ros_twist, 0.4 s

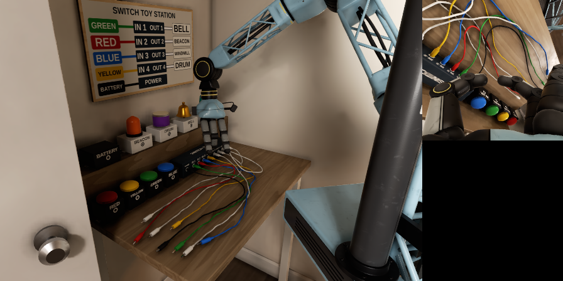R 572 337 151, -18 -1 -98, -98 -1 18, 19, tips 0 -22 158, 30 122 159, 0 20 160, -30 125 157. Base. Camera -346 504 528, 92 -17 -35, -18 -98 0

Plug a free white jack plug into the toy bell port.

twist: {linear: {x: -0.211, y: 0.085, z: -0.055}, angular: {x: 0.02, y: -0.07, z: 0.44}}
gripper: {position: 0.019}
thumb: {thumb_x: 0.000, thumb_y: 0.000, thumb_z: 0.000}
index: {index_x: 0.000, index_y: 0.000, index_z: 0.000}
middle: {middle_x: 0.000, middle_y: 0.000, middle_z: 0.000}
ring: {ring_x: 0.000, ring_y: 0.000, ring_z: 0.000}
cmd_vel: {linear: {x: 0.000, y: 0.000}, angular: {z: 0.000}}
